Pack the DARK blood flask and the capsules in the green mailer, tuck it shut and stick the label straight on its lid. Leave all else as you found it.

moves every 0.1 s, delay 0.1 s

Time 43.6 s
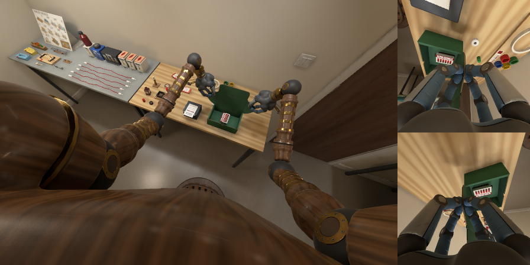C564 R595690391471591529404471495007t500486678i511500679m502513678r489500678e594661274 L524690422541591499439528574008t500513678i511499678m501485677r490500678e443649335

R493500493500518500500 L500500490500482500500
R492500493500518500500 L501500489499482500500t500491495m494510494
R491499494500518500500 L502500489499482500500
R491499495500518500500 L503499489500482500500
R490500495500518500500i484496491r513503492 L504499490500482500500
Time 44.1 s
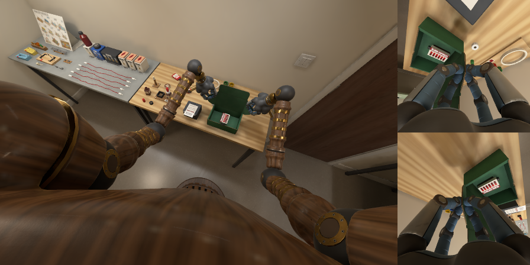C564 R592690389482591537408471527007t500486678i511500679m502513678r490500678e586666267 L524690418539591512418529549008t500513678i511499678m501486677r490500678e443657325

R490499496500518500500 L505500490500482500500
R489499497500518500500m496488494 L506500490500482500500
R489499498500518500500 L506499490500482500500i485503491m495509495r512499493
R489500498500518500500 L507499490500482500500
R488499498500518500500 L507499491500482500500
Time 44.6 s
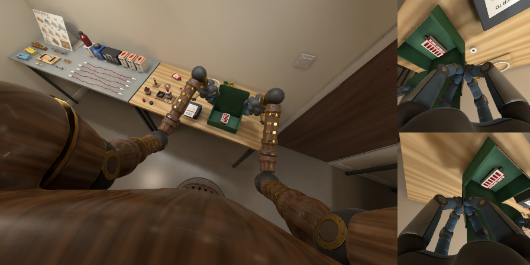C564 R588690387496591540423471557007t500486678i511500679m501513678r489499678e580669264 L526690414533591524406529518008t500513678i511499678m501486677r490500678e447662316

R489499499500518500500 L508499492500482500500
R489500500501518500500 L509499492501482500500
R488500499502517499500 L508500491502483499500
R488501497504517498500 L507502489504483498500
R487503495506516498500i484495490r515504491 L506503488506484497500
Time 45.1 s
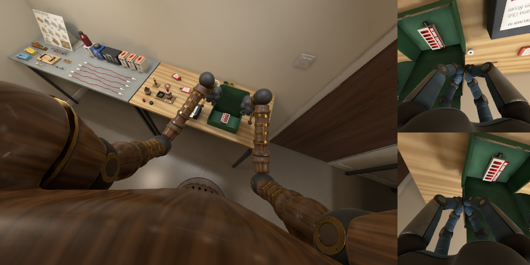C564 R583690387510591541447470579007t500486678i511500679m500512678r489499678e575670263 L529690410523591535406529485008t500513678i511499678m500486677r489501678e451665311

R487504494508515498500 L505504486507485496500
R488506492510514497500 L504505485509486495500
R489508490513511496500 L501508485512489494500
R490510487515505494500 L498511484515495493500t500491495r512497492
R492513484516500493500 L495513483516500493500
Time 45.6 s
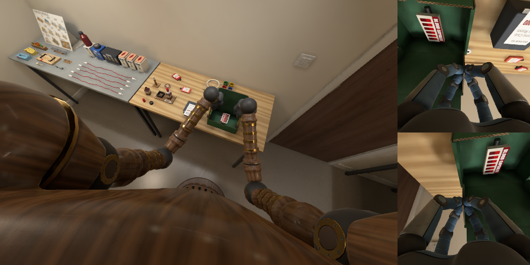C564 R578693384526583550468459585007t500486678i511500679m500512678r489499678e566673252 L530693405518583553416541465008t500513678i511499678m500486677r489501678e452671294

R494515484516497492500 L494515484517503494500
R495516485516496491500 L493516486518505495500
R496517486516495490500i484494490m498489493r515505491 L493517488518505495500i486505491r513498493
R496518487516495489500 L494517489518505495500
R497518488516495489500 L494518489518505496500
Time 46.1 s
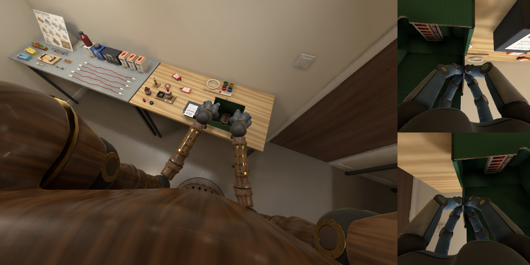C564 R576699378534561572458442569007t500486678i511500679m500512678r489499678e553675225 L527700399530561574420558484007t500512677i510498678m500486677r489500678e451676261

R497518489515496490500 L495518490518504496500
R497516491513497492500 L496516492515502497500
R497513494510498494500 L497513494511501497500
R498508496 L498508496506501498500
Ri484492490r515506491
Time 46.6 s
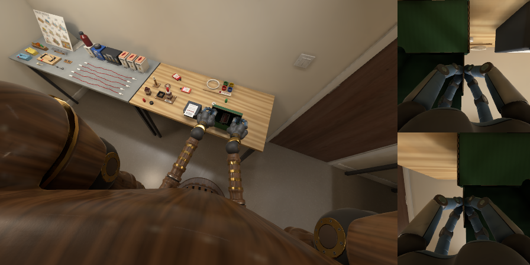C564 R575706374537536586444434551006t500487678i511501679m500513678r489499678e545673210 L525707396538536585425565506007t500512677i510498678m499486677r489500678e451674244

Li486507492m497510495r513497493
hold
Lt500494497i490504494m498507496r509498495
Lt500498499i497501498m499502499r503499499
Lt500501500i501500500m500499500r499500500
Lt500501500i501500500m500499500r499500500
Rm499489494r515507491 Lt500502499i502501499m500498499r498500499
Lt500502499i502501499m499498499r497500499
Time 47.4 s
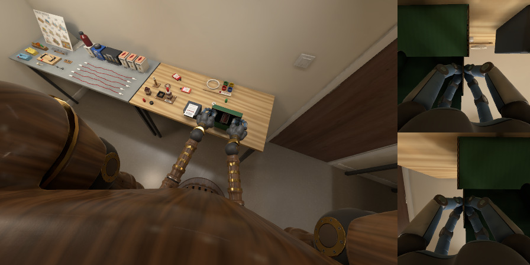C564 R575707374537534586444434550006t500487678i511501679m500513678r489499678e544673210 L525707395538534586425566507010t500514678i512497678m500484678r487500679e451674243

Lt500507500i509502500m499493500r491500500
Lt500513501i517503500m500486501r484500500
Lt500513502i516502501m500486502r485500501
Li510501501m501491501
Lt500504501m501498501r496500501
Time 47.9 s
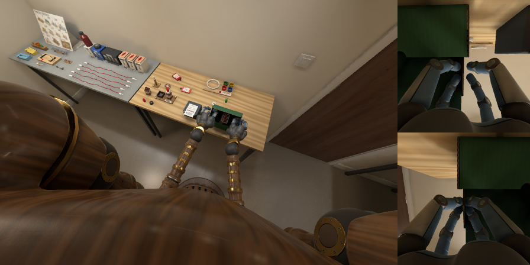C564 R575707374537534586444434550006t500487678i511501679m500513678r489500678e544673210 L525708395538534586425566507034t500525678i526499677m499473678r475500678e451674243

hold
L499499498
L496496491
Rm500489494r516508490 L493493483
L490489476498500500500
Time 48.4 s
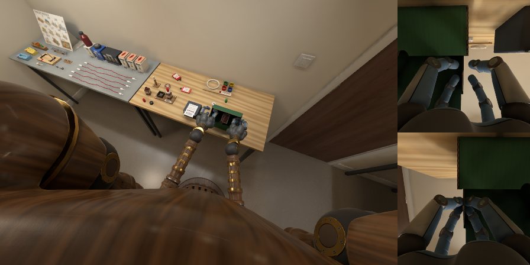C564 R575707374537534586444434550006t500487678i511501679m500513678r489500678e544673209 L523707393538535586425566507040t500529679i529500678m500470679r470500679e450674241

L488485473495501501500
L491480475490504502500
L495476478486505503500
L499469475486504506500
L505464470488502508500
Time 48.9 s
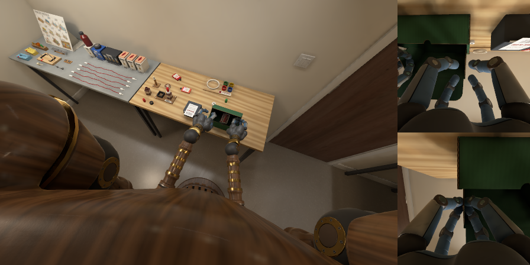C564 R575707374537534586444434550006t500487678i511501679m500513678r489500678e544673210 L519697380541549577422563501040t500529679i529500678m500470679r471500679e445672233

L517462472491499507500
L528462479494497506500
L537465489495496504500
L541472497496495502500
L538487507496496501500
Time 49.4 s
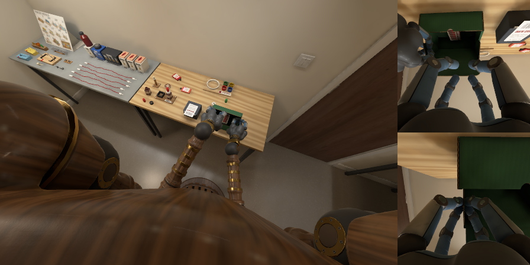C564 R575707374537534586444434550006t500487678i511501679m500513678r489500678e544673210 L532679369532563570417554489040t500529679i529500678m500470679r471500679e448674242

L531501515496498501500
L520510518
L510513515
L503508507
hold
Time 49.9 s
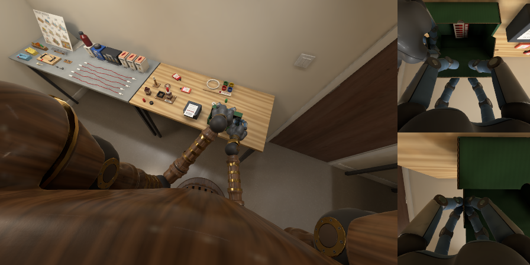C564 R574707374537534586444434550006t500487678i511501679m500513678r489500678e544672209 L544681376529567569416552484040t500529679i529500678m500470679r471500679e452676263

hold
hold
Rt500506497i488496493m500492496r511504493 Lt500496500i498500500m500503500r504500500
Rt500502499i497498498m500498499r503502498 Lt500494500i496500500m500505500r505500500
Rt500499500i501500500m500501500r499500500 Lr505500500
Rt500498500i501500500m500501500r499500500 Lt500494500i496500501m500505500r506500500
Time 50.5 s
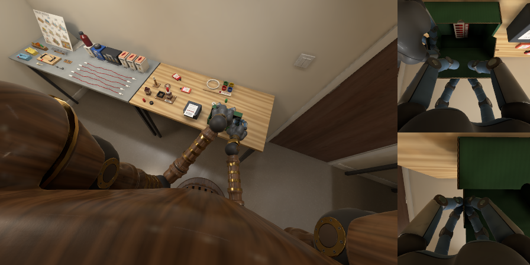C564 R574707374537534586444434550007t500487678i511501679m500513679r488500678e544673209 L544682376529567568416552485034t500526679i528500678m500472679r473500679e452676264

Rt500498500i502499500m500502500r498500500 Lt500495500i496500500m500505500r506500500
Rt500497500i502499500r498501500 Lt500495500i495500500m500505500r506500500
Rt500493500i508499500m500506500r492501500 Lt500494500i494500500m500505500r506500500
Rt500488500i517498499m500511500r485501500 Lt500495500m500506500r501500499
Rt500484500i519499499m500516500r482500500 Lt500494500i495500500m500506500
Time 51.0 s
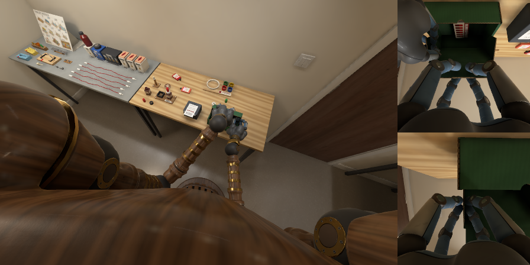C564 R574708374537535586444435550014t500483678i515501679m500517679r485500679e544673209 L544682376529567568416553485020t500518679i522500679m500479679r480500680e452676264

Rt500482501i520499500m500519500r481500500 Lt500494500i494500500m500501500
Rt500482501i518500501m500520501r482500501 Lt500494500i494500500m500500499r499500500
Rt500482500i518500500m500520500r481500500 Lt500494500i494500500
Rt500483500i521500500m500518500r482500500 Lt500495499i494500499
Rt500490500i522499501 Lt500499499i493501499
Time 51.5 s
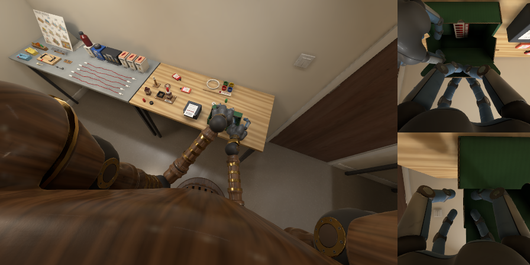C564 R575707374537534586444434550066t500456679i538501678m500542679r459500679e544673209 L544682376529567568416553485010t500510680i515499680m500481679r480500679e452676264

Ri522497501m499508500 Li493501499
Ri522496501m499506500 Lt500497499i496501498m501503499r502500499
Ri522494502m498506501 Lt500492497i490501494m501509496r509500496
Ri522494502m498507501 Lt500487493i484501489m501516492r515500492
Ri523493502m497507501 Lt500486491i480502487m501518489r518501490
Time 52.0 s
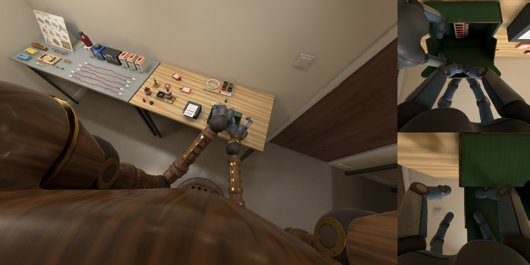C564 R575706374537535586444434550085t500446679i547504677m502551678r446500678e544673210 L544681376529567569416553485007t500508680i512498680m499481679r480499679e452676264

Ri523492502 Lr515502492
R496504498i524492502m497507501 Lm503515491r513503493
R494502493i524492502m497507501 Lt500488493i482503489m504514492
R491500486i524492502e499497487
R488496477i522491501m497504500e499495478
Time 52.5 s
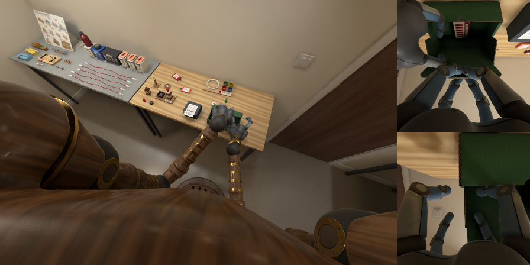C564 R574706373536535586444434550089t500446679i552502678m500555679r446500678e544672209 L544681376529567569416553485002t500507678i510497679m497485677r484498677e452676264

R489493469499500499500m499501500e496492471
R501490466494501502500i513491500m501497500
R515487469490501505500i502496500m502496500 Lt500491495i487503492m504509495r507504496
R532486478487500507500i491501500m502496500 Lt500490494i485503491m504510495r509504495
R544485491487500508500i484506500 Lt500489494i484503490m504512494r511504494
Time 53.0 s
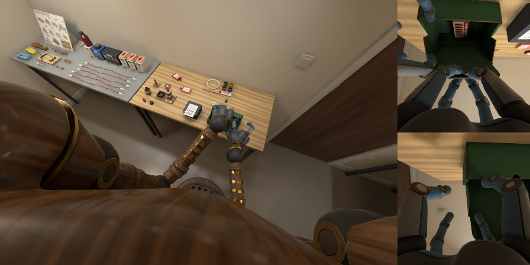C564 R574701359536543583448435556090t500446679i572493680m499556679r446500678e545669196 L544681376530567568416553485002t500507679i511497679m498485677r484498677e452676264

R546484508486500509500i485506500 Lt500491495i487503492m504509496r508504496
R541483523485499509500i490503499 Li486503491m504509495r509504495
R530483533486498508500 Lt500489494i484502491m505511494r511504494
R521485537486498507500 Lt500488493i482502489m505513493r513504493
R513488539486498506500 Lt500487492m505513492r513504492
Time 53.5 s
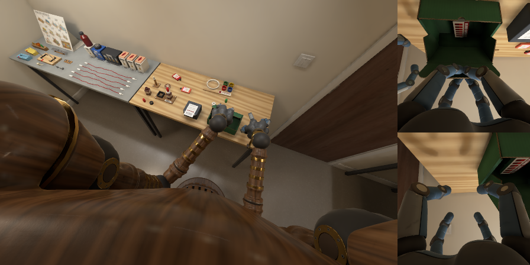C564 R595694364525567570457444570088t500446679i555500679m500554679r446500678e556675217 L544681376530567568416552485002t500507679i511498679m498485677r484498677e452676264

R506491541486498505500
R502493544486499505500 Lr513505493
R495496547486499505500
R489500548486498505500
R483505547486498504500
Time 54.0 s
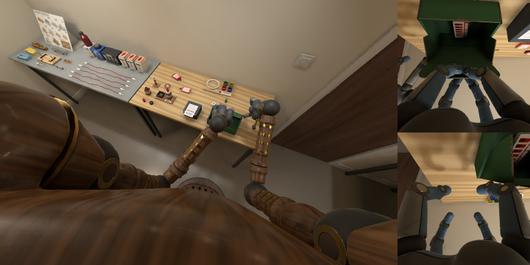C564 R598691387515585550460459582088t500446679i555500679m500554679r446500678e568672258 L543681376529567568416552485002t500507679i511497679m498485677r484498677e452676263

R478509545487499504500
R473513543488500503500
R471516539488500503500
R469519535489500503500
R469520531490500503500 Lt500487492m505512493r512506493
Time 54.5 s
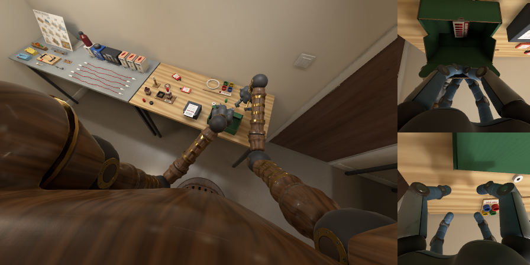C564 R586698411508596527461478589088t500446679i555500679m500554679r446500678e571657291 L543681375529567568416552485002t500507679i511497679m498485677r484498677e452676263

R471520526491501503500
R473519521492501503500
R475519517493500503500
R478520510493500503500
R480521503492500503500
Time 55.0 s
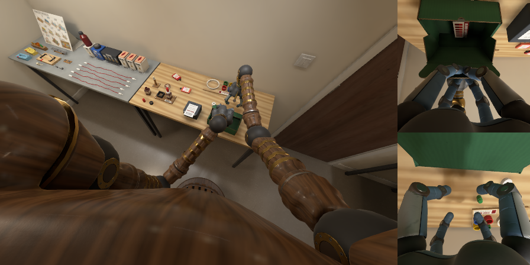C564 R571709424503600509463493592088t500446679i555500679m500554679r446500678e567638313 L544681375529567568416552485002t500507679i511497679m498485677r484498677e452676262

R487514499494500502500 Lt500486491m506512493r512507493
R494504498
hold
Le498500507
hold
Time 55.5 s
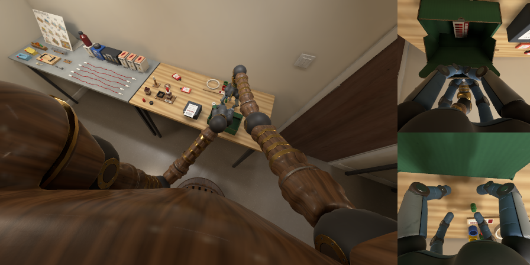C564 R565715425500600500463500593088t500446679i555500679m500554679r446500678e564628321 L544681375530567568416553485002t500506678i511497679m498485677r484498677e452676262

Lm506510494r510507494
Lt499489493i486503492m506506497r506507497
Lt499487493i485503491m506508496r508507496
Lt499486491i483503489m506510494r510507494e498500507
Lt499485491i482503489m506512494r512508494
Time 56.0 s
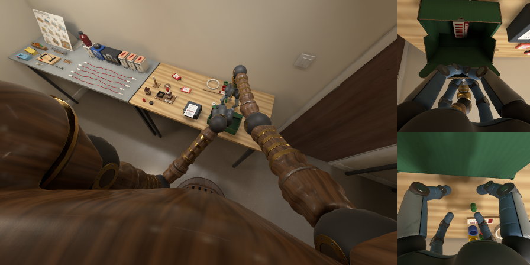C564 R565716425500600500463500593088t500446679i555500679m500554679r446500678e564628321 L544681375530567568416553485002t500507679i511497679m498485677r484498677e451676263

hold
Lt499487491i484503490m506509495r509508495
Lt499485491i482503489m507511494r511508494
hold
Le498500506
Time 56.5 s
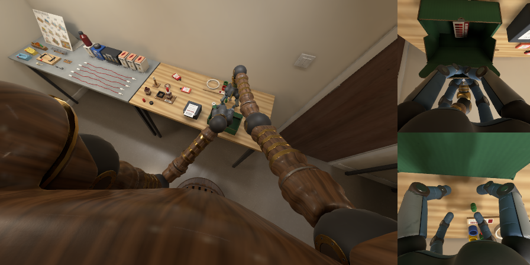C564 R565715425500600500463500593088t500446679i555500679m500554679r446500678e564628321 L544681375530567568416552485002t500507679i511497679m498485677r484498677e450676264

Lt499485490
hold
hold
hold
hold
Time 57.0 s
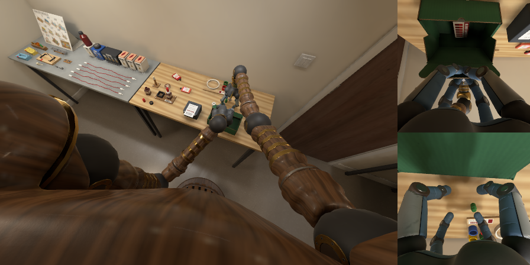C564 R565715425500600500463500593088t500446679i555500679m500554679r446500678e564628321 L543681375530567568416553485002t500507678i511497679m498485677r484498677e449676265

Lt499487492i485503491m507506497r507508496
Lt499488493i487503493m507505498r506507497e499500506
Lt499488493i486503492m507505497
R500500498 Lt499486492i484503491m507508496r509507495
R498504494 L500501499502500499500t499485490i482503489m507510494r511508493
R496508489 L499502498506500497500t499484490m507511494
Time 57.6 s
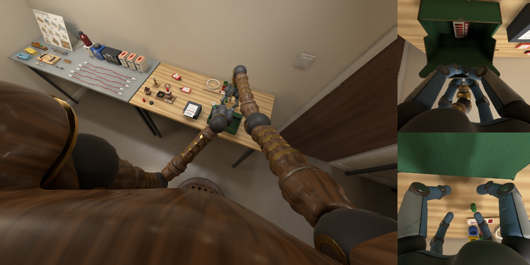C564 R565716425500600500463500593088t500446679i555500679m500554679r446500678e565629321 L544681375530566569416553485002t500507679i511498679m498485677r484498677e448676266

R497507490 L498504496510499496500t499484490
L498506495513499495500t499484490r511508494e473499488
L498507496515500494500
R499500498500500500500 L498508496516500493500
L498509496516500493500
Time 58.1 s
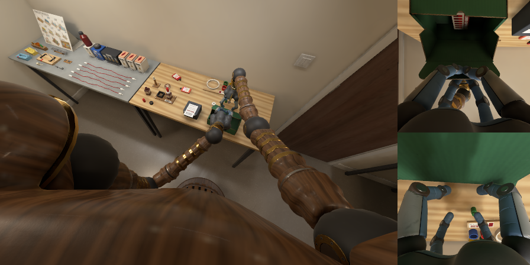C564 R564718422500600500463500593088t500446679i554500679m500554679r446500678e564632319 L543683374534548581422562497002t500506678i511497679m498485678r484498677e437676261

L498509497517500493500
L499510498517500493500
L499512498517500493500
L499514499516500494500t500488493m507511494r511508493
L499515500515500494500
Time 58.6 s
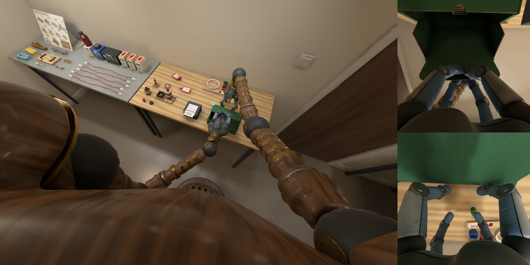C564 R564718423500600500463500593088t500446679i553502679m500554679r446500678e564632319 L543687373539517591430570516003t500506678i511497679m498484678r483497678e427674255

Ri502496501 L500517501514500494500i482503489e501501508
L500520502514500494500t499487492m508511494r511509494e503502516
Ri503494501 L502521504513500494500t499487492e508502518
Ri504494501 L503523508511500495500t499487492r510510495
Ri505494501 L503520508508500497500
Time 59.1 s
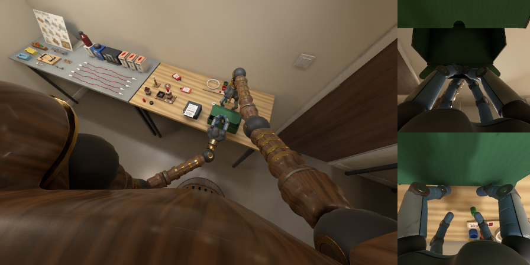C564 R564718423499600500464500593088t500446679i551503679m500554679r446500678e565632319 L543695374539490591438571534002t500506678i511497679m498484678r484498677e427674259

Ri505493501 L502512505504500499500
Ri505493501 Lt500487493m503515491r514502492
Ri506492501
hold
hold
R500501497i507492501 L499503501497500501500t500488492m504515491
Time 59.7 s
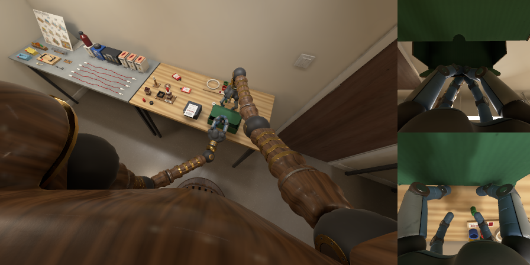C564 R564718423499600500464500593088t500446679i552501679m500554679r446500678e564631319 L544699375539483590440570539002t500506679i511496679m495484677r484496677e432675262

L498505500495501502500t500494494i488504491m504511493r510504494
Ri507492500 L497508499493501504500t500508498i502504497m504500498r499504499
L496509499491502504500t500518501i515503500m504490501r491504502
Ri507491500 L497510501490502504500t500517501i516502501m504488502r489504502
L499508502491501504500t500517501i514500502m505488503r488505503
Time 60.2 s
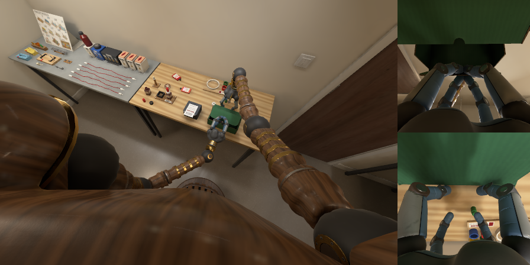C564 R564718423499600500464500593088t500446679i553501679m500554679r446500678e564631319 L543701374541492591438570535012t500514678i514500677m495482676r482495676e428675260

Ri507492501 L501507502491500504500t500508500m506491502r491506502
Ri508492501 L502506503491500504500t500503500m507494502r494507502
Ri508493501 L503505504492500504500t500499500r497507501
L503505504492500504500m505498501
R500501497 L503504505491500504500i498500499m502501499r501503499
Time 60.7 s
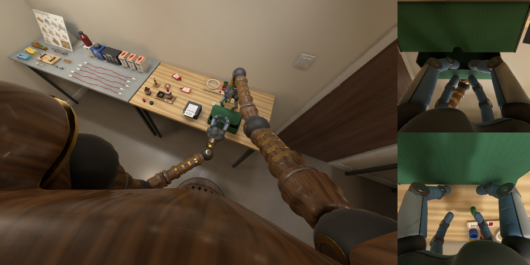C564 R564718423499600500464500593088t500446679i553499679m500554679r446500678e564632319 L543705376542508590434571525041t500529679i528500679m500469679r469499679e428674257

L503503505491500504500t500496498i493500497m500507497r507501497
L503502505491500504500t500499500i499500500m498504499r504499499
L503502505491500504500t500501500m498503500
Ri506495501 L504501506492501504500t500502501i503500501r501499501
L504501507492501504500r501500501
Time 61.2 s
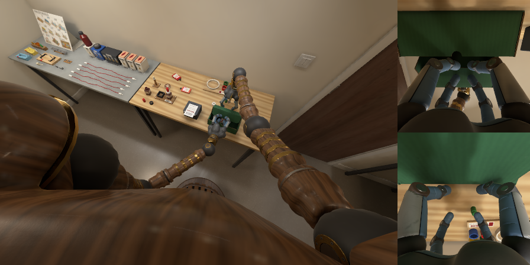C564 R564718423499600500464500593088t500446679i555499679m500554679r446500678e564632319 L544707378541525588428569514035t500527678i526500678m500472678r472500678e431675258

Ri504496501 L504500508492500503500
L504500506493500503500r500501501
Ri503497501 L501499500499500500500
L498498493505500498500r498501501
Ri502498500 L496497489508500497500
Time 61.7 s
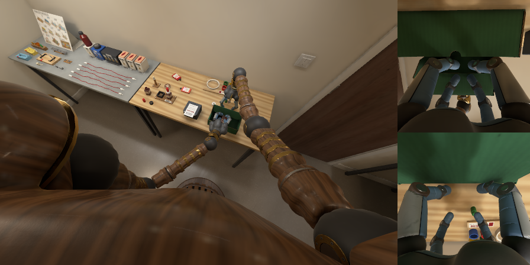C564 R564718422499600500464500593088t500446679i556498680m500554679r446500678e564631319 L546708381540535585426566508036t500528679i527500679m500473679r474499678e433675260

Ri501498500 L496494489509500496500
Ri500498500 L495492489508500496500r497501501
R500498498i500498500 L496488488508500496500
R501485500499500500500i500499500 L496482489r496501502
R502472502498500501500 L497480491
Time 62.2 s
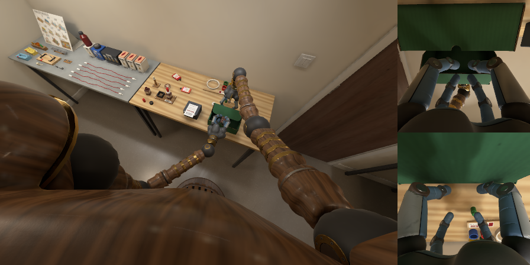C564 R564718422499600500464500593088t500446679i556498679m500554679r446500678e564632319 L543703376541519589430569518036t500528679i527500679m500473679r473500679e428674256

R502475502i499502500 L498485495r500499500
L499495497
Ri498502500
Lr501500499
hold
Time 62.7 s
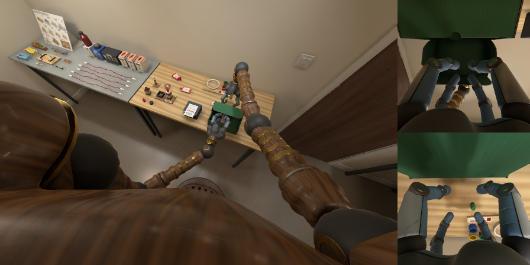C564 R565710423498600498464501593088t500446679i555499679m500554679r446500678e565630320 L542698373542518589431570518036t500528679i527500679m500473679r471500680e426674254

hold
L501499499
hold
L501500499
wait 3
R498478490497501503500 L492496482
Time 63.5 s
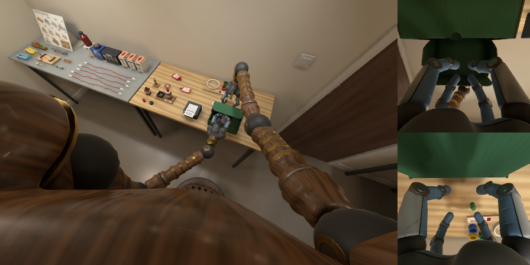C564 R565710423498600498464502593088t500446679i554500679m500554679r446500678e565630320 L543698373542518589431570518036t500528679i527500679m500473679r472500679e426674255

R496458481494501505500 L484493465500500499500
R494451475493501505500 L481494462497498495500
R493456474492501505500 L483497470494495491500
R495471481493500503500 L489499483495496492500
R497487490 L496500494497498496500
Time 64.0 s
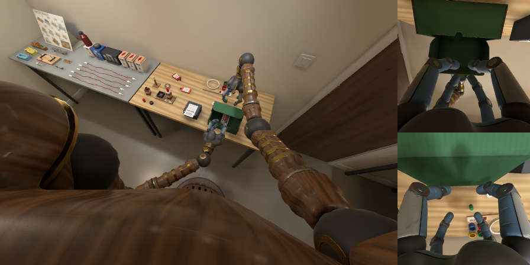C564 R562692414491599489465507593088t500446679i554500679m500554679r446500678e566633318 L535696360540520589435575513036t500528679i527500679m500473679r472500679e416671249

R498495495497500501500 L498500500498498498500
R499495495 L498500499499498498500
R499493494498500500500 L497500497499499498500
R498494492 L497500496499499498500
R498494493499500500500 L497500497499499498500
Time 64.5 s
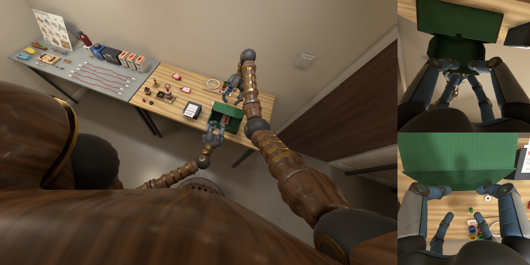C564 R561687410490598484465511593088t500446679i554500679m500554679r446500678e565633317 L533697358538521590439579507036t500528679i527500679m500473679r472500679e414670247

R498493496e506497503 L498500498499499498500
R498488501501500501500e520493505 L498500498
R499489500500500501500e533490504 L498500498499499499500
R500496492498500501500e538490502 L498500498498499498500
R501502487497500501500e531494500 L498500498
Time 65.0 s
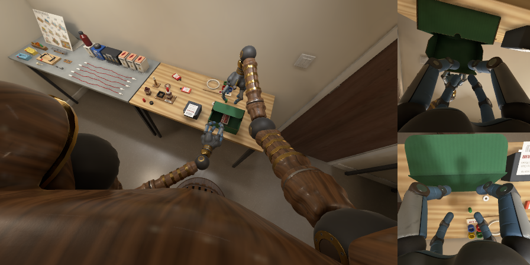C564 R560683410490598484464511593088t500446679i554500679m500554679r446500678e573632318 L531697358537522590441581505036t500528679i527500679m500473679r472500679e414670246

R500499489e516497501 L498499498499499498500
R498496492498500501500e506497501 L497499498499499498500
R498494493498500501500e503496502 L497499498499499498500
R496494490498501501500e513495501 L494500499498498497500
R493493483497501501500e525494498 L490501500496497495500
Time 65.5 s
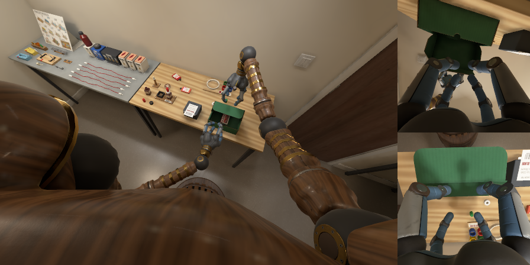C564 R559682405489597480464515592088t500446679i554500679m500554679r446500678e582631317 L530697357537523590444583501036t500528679i527500679m500473679r472500679e413670245

R493493478496500501500e528493497 L488502501495497494500
R493493476496500502500e526493497 L488502501495497493500
R492499476496500502500e522496495 L484502503494496491500
R491511477496500502500e517499494 L477503507492494489500
R491519481e513500494 L471504511490493487500
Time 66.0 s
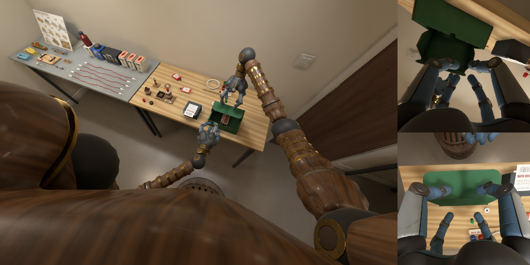C564 R555680394488596475465520591088t500446679i554500679m500554679r446500678e595630314 L523698359534527590456589490036t500528679i527500679m500473679r472500679e410668242

R495519488e510498497 L467504513490493487500
R498514494e507497500 L467503514490493487500
L465503515490492486500
Ri499501499r500500501 L465502515490492486500e490496497
L465503514490493487500
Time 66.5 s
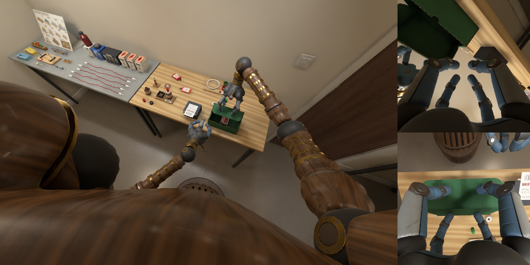C564 R552688389487595472464522591088t500446679i554499680m500554679r446500678e600630312 L506701367530536588482593468036t500528679i527500679m500473679r472500679e405665237

Ri499502499 L466503514490493487500
Ri500501500 L467503514490493487500
L469503513490493486500
L471504512490493486500e489496506
Rr501499499 L474506512489493487500
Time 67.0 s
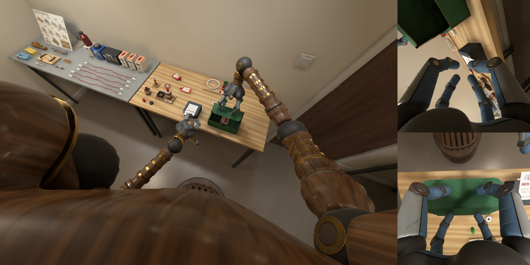C564 R552687389487595472464521591088t500446679i553500679m500554679r446500679e600630312 L488703375530546584511586449036t500528679i527500679m500473679r472500679e399662237

R500500499 L478508512489493487500
L483511512490492487500
L488514513490492487500
L494515513491494488500
Rr501500500 L500513512493495490500
